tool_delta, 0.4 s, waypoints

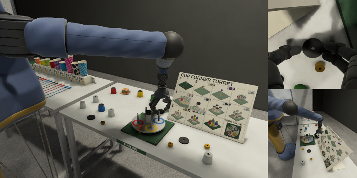R 181 700 1191, -1 100 0, -92 -1 -39, 53, tips 0 -39 163, 15 37 164, -15 37 164. Base. Camera 710, -1 40 91, 100 2 0

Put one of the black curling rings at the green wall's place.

R500499501500500500495t500504499i500498499m500497499 B500500500
